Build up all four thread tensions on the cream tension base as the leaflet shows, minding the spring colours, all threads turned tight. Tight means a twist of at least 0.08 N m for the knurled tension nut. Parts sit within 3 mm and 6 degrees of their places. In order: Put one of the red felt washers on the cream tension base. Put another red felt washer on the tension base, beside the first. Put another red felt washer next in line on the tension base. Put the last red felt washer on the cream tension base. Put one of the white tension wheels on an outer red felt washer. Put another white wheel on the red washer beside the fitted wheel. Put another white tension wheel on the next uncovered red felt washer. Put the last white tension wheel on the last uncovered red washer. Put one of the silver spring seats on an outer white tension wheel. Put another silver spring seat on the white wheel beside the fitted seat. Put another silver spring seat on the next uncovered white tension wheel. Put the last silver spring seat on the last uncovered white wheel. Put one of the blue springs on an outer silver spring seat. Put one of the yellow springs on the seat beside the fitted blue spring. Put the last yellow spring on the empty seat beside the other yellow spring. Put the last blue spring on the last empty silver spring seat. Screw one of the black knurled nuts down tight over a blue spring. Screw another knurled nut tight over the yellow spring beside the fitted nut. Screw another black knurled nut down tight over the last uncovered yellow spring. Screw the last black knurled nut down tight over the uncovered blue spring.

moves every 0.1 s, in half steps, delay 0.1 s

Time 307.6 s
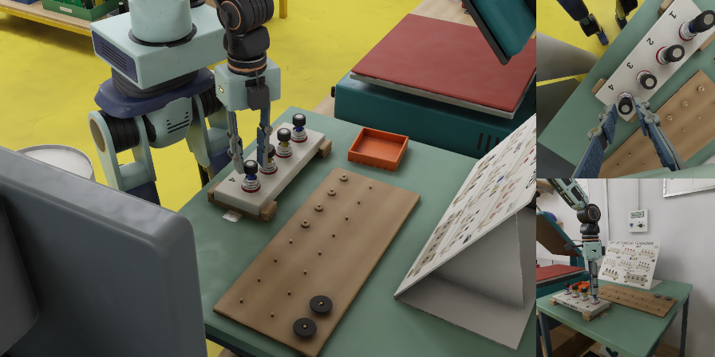C538 R489669483500600500590500543034e443541528

R500500500
hold
hold
hold
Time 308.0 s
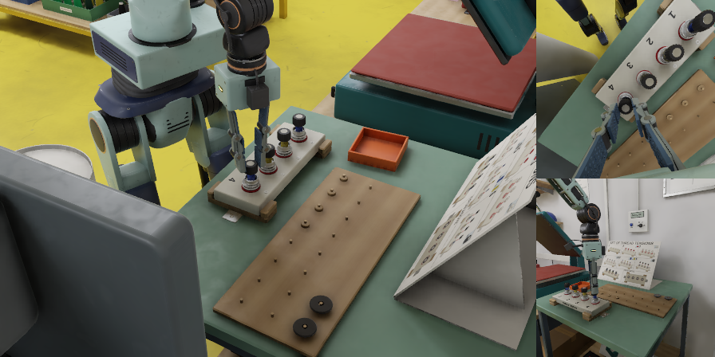C538 R489669483500600500590500543025e443541528

R500500500500526500500
R500502500500574500500
R500502500500606500500
R500502500500616500500
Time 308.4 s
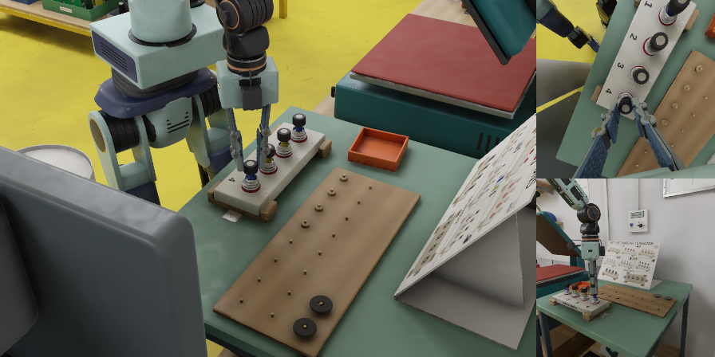C538 R489669483500600500600500507025e445540529

R500502500500618500500
R500502500500616500500
R500502500500618500500
R500502500500616500500
